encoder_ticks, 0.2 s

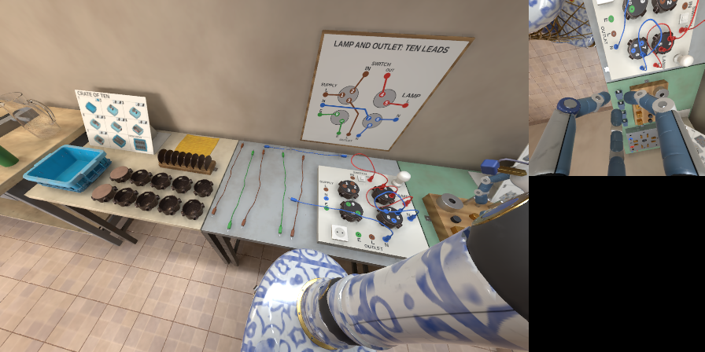R joints 29 -1 -22 95 0 81 -10, 302 -295 363, 7 -7 -99, 76 -64 10, 23, tips 0 -19 147, 18 10 146, -17 9 147. Torso joints 519. Base. Head 12 52. Camera 14 166 717, 61 12 -78, 20 -98 0
2373,2036,1797,3123,2048,2966,1929,23,0,-19,147,18,10,146,-17,9,147,519,0,0,2048,2180,2635

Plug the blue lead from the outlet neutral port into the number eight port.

2379,2075,1788,3133,2054,2953,2016,24,0,-20,146,18,10,146,-17,9,147,519,0,0,2048,2180,2635
